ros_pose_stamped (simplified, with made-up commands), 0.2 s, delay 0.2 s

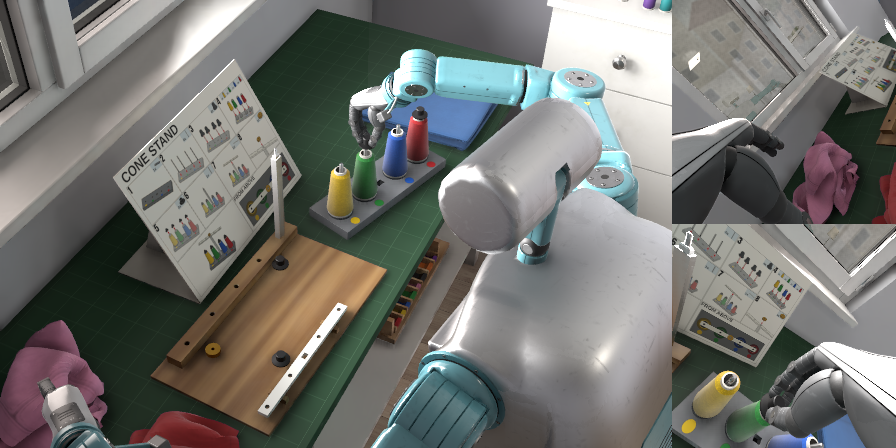R 612 -376 924, 0 1 -100, 98 -18 0, 9, tips 15 33 124, 25 56 125, 6 57 125. L 515 459 996, 34 -14 -93, -88 31 -36, 96, tips 15 12 123, 21 -106 124, 4 -106 125. Base. Camera -173 812 2034, 43 -59 -69, -81 -59 0
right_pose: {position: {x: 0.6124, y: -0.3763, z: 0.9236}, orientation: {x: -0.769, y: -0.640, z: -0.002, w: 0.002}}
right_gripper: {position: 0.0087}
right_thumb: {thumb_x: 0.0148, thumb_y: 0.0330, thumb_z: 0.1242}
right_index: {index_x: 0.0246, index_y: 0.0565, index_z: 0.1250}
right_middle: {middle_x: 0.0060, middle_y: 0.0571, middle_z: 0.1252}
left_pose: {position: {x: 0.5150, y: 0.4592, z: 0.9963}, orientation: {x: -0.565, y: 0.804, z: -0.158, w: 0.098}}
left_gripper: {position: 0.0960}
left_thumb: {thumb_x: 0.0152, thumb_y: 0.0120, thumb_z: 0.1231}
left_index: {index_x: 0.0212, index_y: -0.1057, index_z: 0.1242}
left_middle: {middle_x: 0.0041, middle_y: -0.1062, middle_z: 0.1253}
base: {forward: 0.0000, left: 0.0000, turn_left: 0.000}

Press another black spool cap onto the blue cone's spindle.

right_pose: {position: {x: 0.6435, y: -0.4533, z: 0.9107}, orientation: {x: -0.793, y: -0.609, z: -0.001, w: 0.001}}
right_gripper: {position: 0.0000}
right_thumb: {thumb_x: 0.0159, thumb_y: 0.0441, thumb_z: 0.1211}
right_index: {index_x: 0.0232, index_y: 0.0510, index_z: 0.1232}
right_middle: {middle_x: 0.0056, middle_y: 0.0520, middle_z: 0.1234}
left_pose: {position: {x: 0.5152, y: 0.4593, z: 0.9961}, orientation: {x: -0.565, y: 0.804, z: -0.158, w: 0.098}}
